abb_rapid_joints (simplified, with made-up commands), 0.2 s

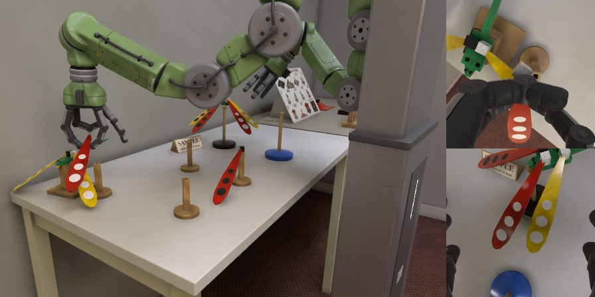R joints 20 -25 20 136 163 129 -163, 405 -189 1019, 53 32 -79, 38 -92 -11, 126, tips 18 -74 147, 18 74 147, -18 74 147, -18 -74 147. L joints 31 1 38 77 126 144 140, 474 417 943, 10 -1 -99, -67 -74 -7, 47, tips 18 85 142, 18 22 102, -18 -15 147, -18 16 146. Torso joints 782. Base. Camera -295 793 1162, 63 -72 -29, -75 -66 1
T_ROB_R: MoveAbsJ [20.4,-25.3,20.5,135.6,163.0,129.4,-163.4], v10, fine, tool0;
T_ROB_R: g_MoveTo 126.1;
T_ROB_R: Set_thumb [18.4,-73.8,146.7];
T_ROB_R: Set_index [18.4,73.6,146.7];
T_ROB_R: Set_middle [-18.4,73.6,146.7];
T_ROB_R: Set_ring [-18.4,-73.6,146.7];
T_ROB_L: MoveAbsJ [31.0,1.5,37.5,77.1,126.3,144.4,140.5], v10, fine, tool0;
T_ROB_L: g_MoveTo 47.1;
T_ROB_L: Set_thumb [18.4,84.6,141.5];
T_ROB_L: Set_index [18.4,21.5,102.5];
T_ROB_L: Set_middle [-18.4,-15.0,146.5];
T_ROB_L: Set_ring [-18.4,16.1,146.4];
Set_torso [781.7];
Set_base [0.0,0.0,0.0];

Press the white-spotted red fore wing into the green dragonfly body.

T_ROB_R: MoveAbsJ [20.5,-25.4,20.5,135.7,162.9,129.4,-163.5], v10, fine, tool0;
T_ROB_L: MoveAbsJ [32.7,12.8,31.6,67.6,125.4,142.1,146.8], v300, fine, tool0;
T_ROB_L: g_MoveTo 46.9;
T_ROB_L: Set_thumb [18.4,84.6,141.6];
T_ROB_L: Set_index [18.4,21.7,102.5];
T_ROB_L: Set_middle [-18.4,-5.5,142.9];
T_ROB_L: Set_ring [-18.4,6.0,142.8];
Set_base [0.0,0.1,0.0];
